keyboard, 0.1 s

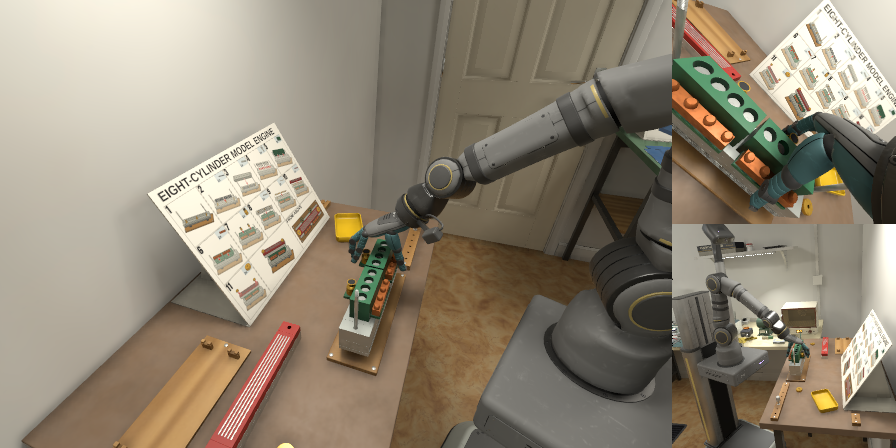R 77 423 518, 0 100 -1, -94 0 35, 81, tips 12 -10 103, 20 85 106, 5 89 105. Base. Camera 521, -1 54 84, 100 1 0

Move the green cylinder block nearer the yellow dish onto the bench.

-
